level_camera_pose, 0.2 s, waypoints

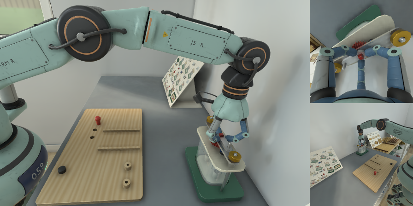R 216 334 384, 1 100 -1, 84 -1 55, 21, tips 0 -20 131, 16 8 131, -15 8 131. Base. Camera 492, 2 49 87, 100 -4 0
R554584346501600499584499555021t500500500i500500500m500500500 B500500500

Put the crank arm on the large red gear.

R554584346501600499584499555025t500497500i503502500m497501500
